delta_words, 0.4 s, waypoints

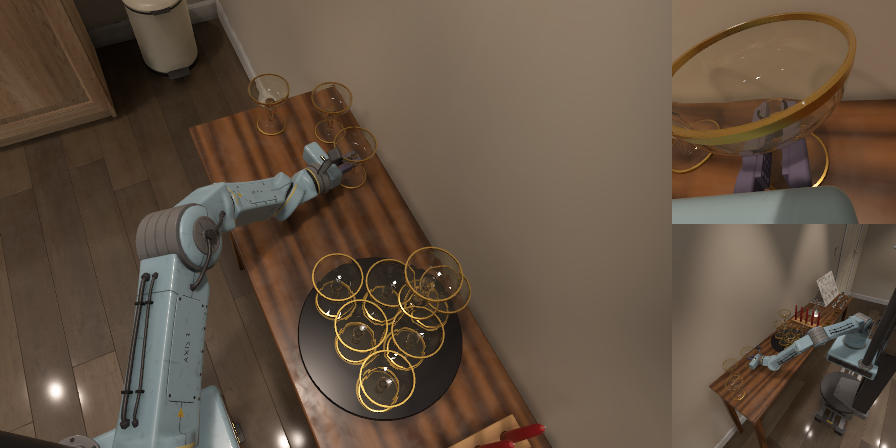R 94 914 658, 80 12 59, 59 0 -81, 9. Camera 980, 5 88 48, 100 -6 0

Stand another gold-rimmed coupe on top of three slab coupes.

R right 8 up 97 near 115 cw 15 close 9
